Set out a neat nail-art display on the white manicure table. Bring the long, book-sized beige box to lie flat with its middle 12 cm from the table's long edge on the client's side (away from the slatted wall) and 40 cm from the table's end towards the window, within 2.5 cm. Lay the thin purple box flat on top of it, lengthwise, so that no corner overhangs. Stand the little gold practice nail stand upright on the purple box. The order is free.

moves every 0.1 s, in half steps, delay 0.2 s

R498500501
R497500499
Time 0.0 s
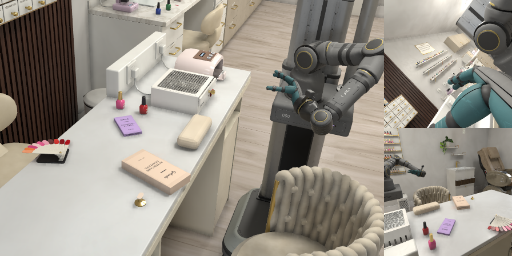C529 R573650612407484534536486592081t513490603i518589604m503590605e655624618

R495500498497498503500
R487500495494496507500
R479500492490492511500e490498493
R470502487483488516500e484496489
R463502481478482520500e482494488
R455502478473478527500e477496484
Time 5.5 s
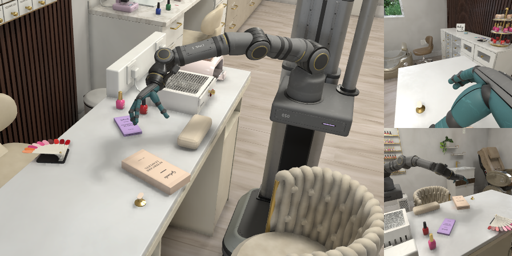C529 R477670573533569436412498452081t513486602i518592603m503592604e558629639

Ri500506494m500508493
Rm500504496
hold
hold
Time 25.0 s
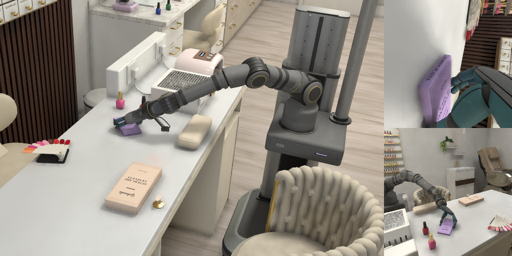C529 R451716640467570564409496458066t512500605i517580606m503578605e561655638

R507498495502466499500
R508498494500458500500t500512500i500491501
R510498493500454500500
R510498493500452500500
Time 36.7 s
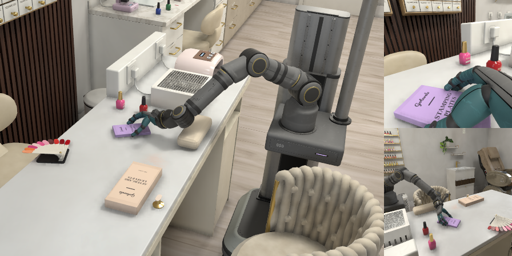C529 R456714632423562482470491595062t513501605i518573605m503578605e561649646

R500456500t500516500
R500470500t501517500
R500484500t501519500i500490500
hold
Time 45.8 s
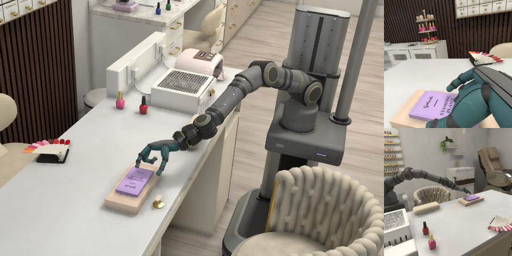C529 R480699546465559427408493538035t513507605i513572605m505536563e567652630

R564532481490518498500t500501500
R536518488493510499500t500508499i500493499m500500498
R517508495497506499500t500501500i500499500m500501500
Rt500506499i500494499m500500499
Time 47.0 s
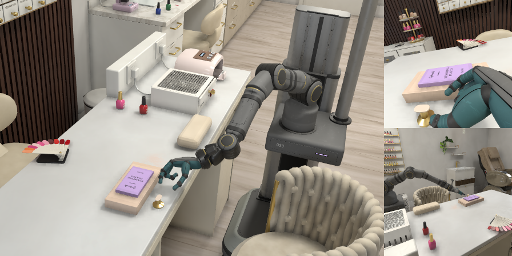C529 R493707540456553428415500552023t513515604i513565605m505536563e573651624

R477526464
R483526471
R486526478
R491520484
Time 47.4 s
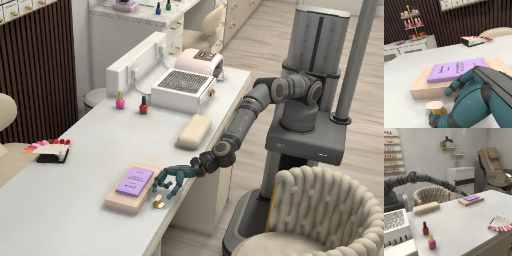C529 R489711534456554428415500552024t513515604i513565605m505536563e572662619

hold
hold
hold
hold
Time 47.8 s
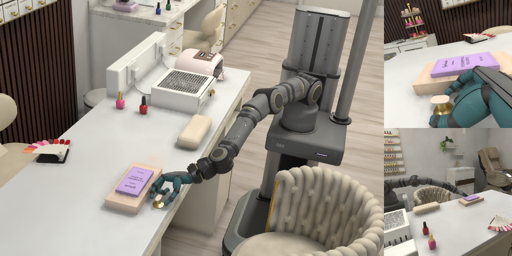C529 R488714531456553428415500552024t513515604i513565605m505536563e572671616

Rt500503500i500498500
Rt500505500i500496500
hold
Rt500504500i500496500
Rt500503500i500496500
Rt500503500
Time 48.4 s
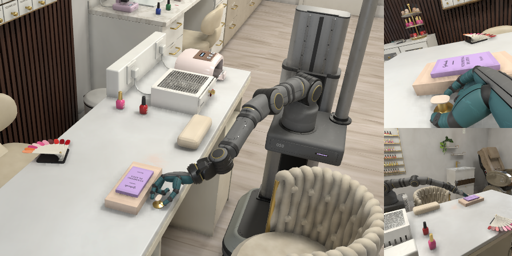C529 R488714531456553428415500552018t513518604i513562605m505536563e572671616

Rt500503500i500497500
Rt500503500i500496500
Rt500503500
Rt500503500i500496500
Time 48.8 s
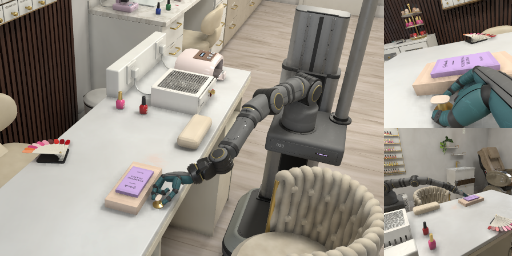C529 R488714531456553428415500552012t513522604i513557605m506536563e572671616

Rt500503500i500496500
Rt500503500i500496500
Rt499504500i500496500
Ri500496500
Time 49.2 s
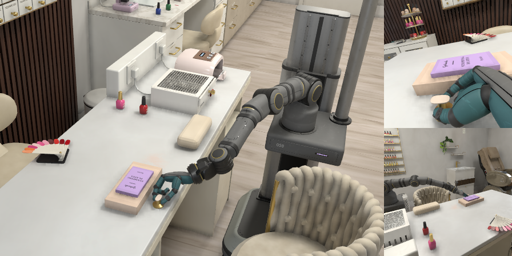C529 R488714531456553428415500552006t513526604i513553605m506536563e572671616

Rt499504500
Rt500503499i500497499m500500499
Rt501506498i501494498m500500497
hold
Rt501507498i501493498m500500497
Rm500500497
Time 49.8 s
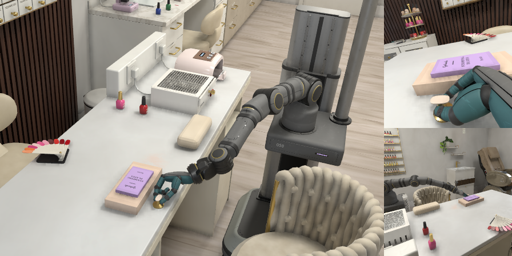C529 R488714531456553428415500552002t513528604i513550605m506537561e572671616

hold
Rm500500497
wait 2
R500486500m500500498
R500470500
R501452502
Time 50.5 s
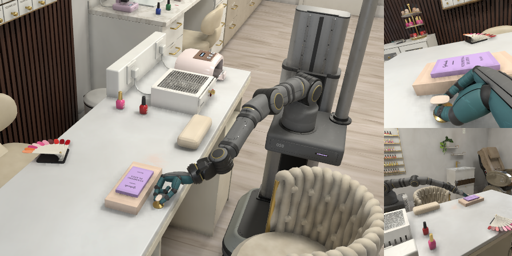C529 R488714531456553428415500552002t513528604i513549605m506537556e572671616

R501444502
R501446502
R500454500
R500470500
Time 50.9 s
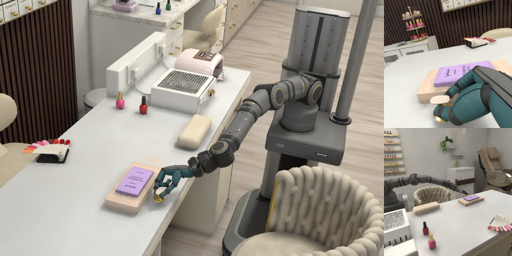C529 R488707531456553428415500552002t513528604i513549605m506537554e572667617

hold
hold
hold
R500498500
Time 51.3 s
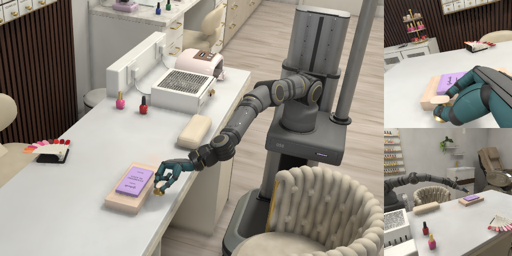C529 R488702531456553428415500552002t513528604i513549605m506537554e572664618

hold
R492496506500496500500
R479492516500492500500
R456484535497486499500
R434476553497478499500
R416474568499474498500
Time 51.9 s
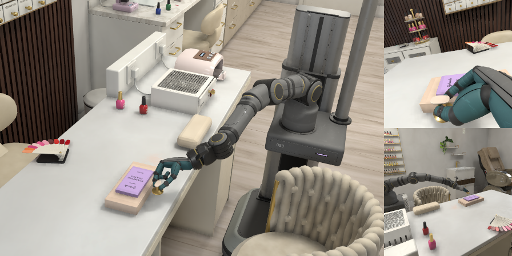C529 R486701532458553427413500550002t513528604i513549605m506537554e572664619

R408474574500470500500
R421488564500474500500
R447512543498482501500
R475530522
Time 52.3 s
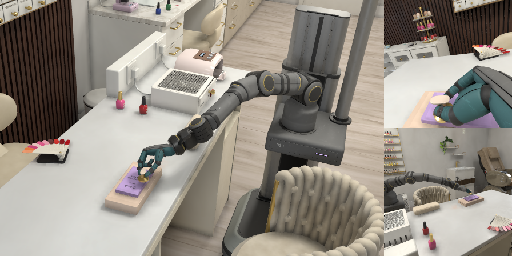C529 R473698543469553421407501537002t513528604i513549605m506537554e565661628

R492534508
R499526503
R500514500
hold
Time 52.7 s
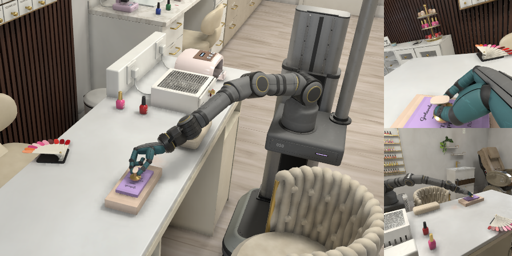C529 R469702547474553419405500531002t513528604i513549605m506537554e561664632

hold
hold
Rt501505499i501495499
Rt500502500i500498500
R500498500t500499500i500501500
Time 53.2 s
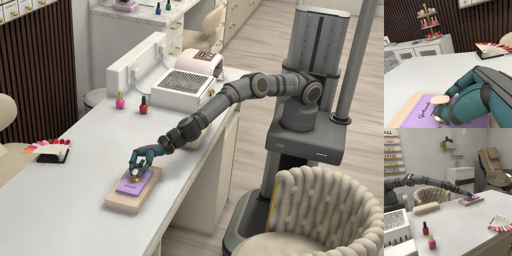C529 R469703547474553419405500531002t513528604i513549605m506537554e561665631

Rt500499500
Rt500498500i500502500
Rt500498500i500502500
Rt500495500i499506500m500500501
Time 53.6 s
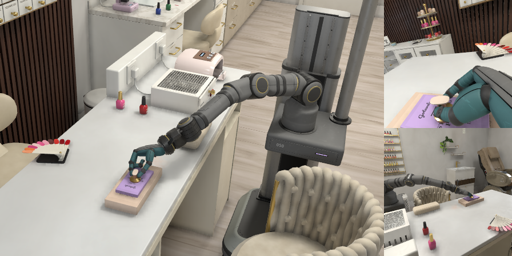C529 R469703547474553419405500531005t513527605i513551606m506537554e561665631

Rt500489500i499511500m500499503
Rt500489500i500512500m500500506
hold
Rm499500504
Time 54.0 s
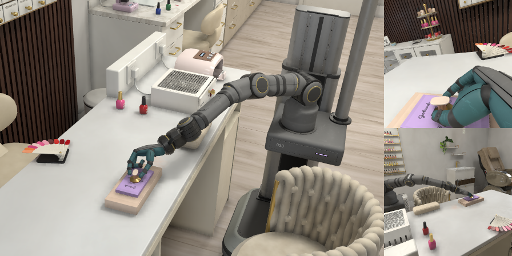C529 R469703547474553419405500531016t512519605i512559606m506536556e561665631

hold
Rm500500502
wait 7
R500496500
R501484502
R502470504
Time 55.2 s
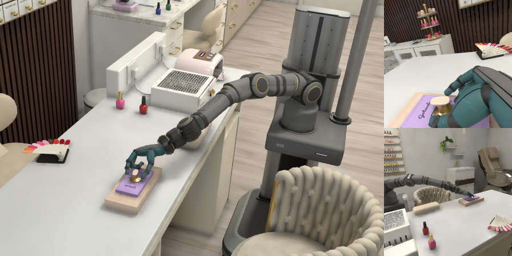C529 R469703547474553419405500531025t512514605i513565606m505536562e561665631

R503452507
R509438511
R522432521
R541430532
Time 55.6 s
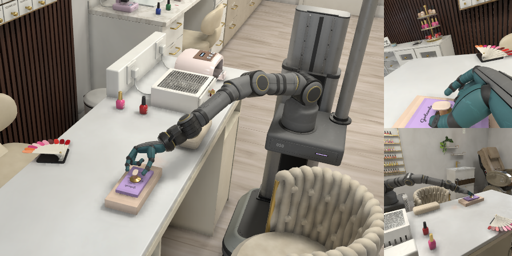C529 R469699547474553419405501531025t512514605i513565606m505536562e561662632

R558434547
R569438557
R576440563
R579442564
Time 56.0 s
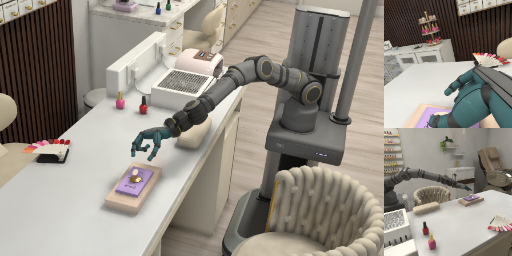C529 R474688551473552419405500531025t512514605i513565606m505536562e564648638

R574448559
R567454551
R555464539
R539474529
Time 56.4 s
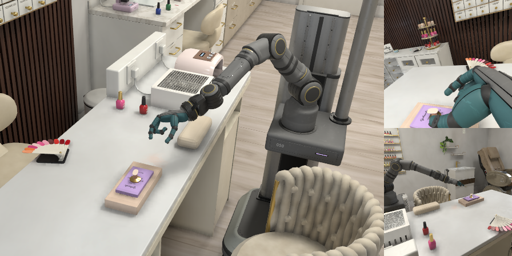C529 R486678561473552419405500532025t512514605i513565606m505536562e574631647

R523486516
hold
hold
hold
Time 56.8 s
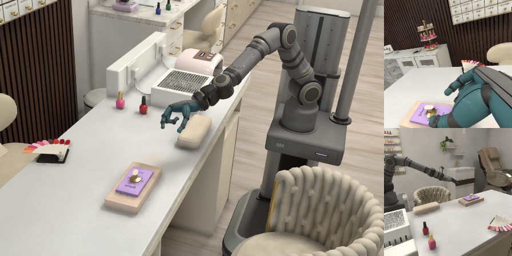C529 R494673567473552419405500531025t512514605i513565606m505536562e582624651

hold
hold
hold
hold
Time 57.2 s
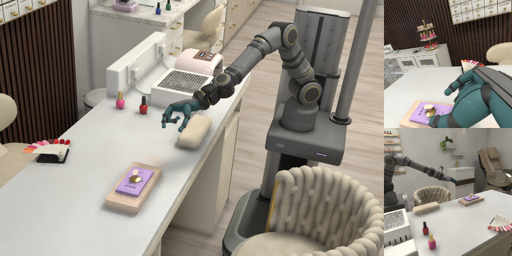C529 R494673567474553419405500531025t512514605i513565606m505536562e583624651

hold
hold
hold
hold
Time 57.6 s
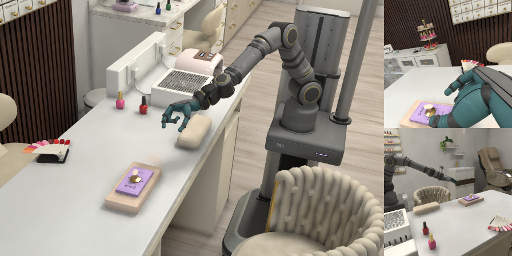C529 R494673567474553419405500531025t512514605i513565606m505536562e583624651

done
